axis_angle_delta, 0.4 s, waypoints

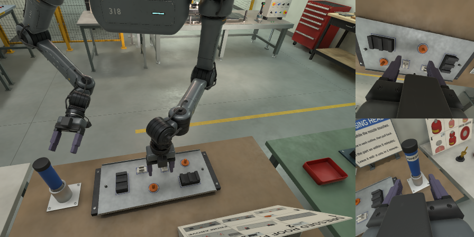R 283 -294 181, 89 -11 -45, -12 -99 0, 72. L 338 76 135, 0 -1 -100, 21 -98 1, 70. Base. Camera 751 101 758, -75 5 -66, 2 100 5

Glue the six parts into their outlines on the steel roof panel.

right position: 0.0 0.0 0.0
left position: -1.9 3.5 2.5; rotation: 0.96 -0.27 0.01 0.4; gripper: 9.4
base: 0.0 0.0 0.0
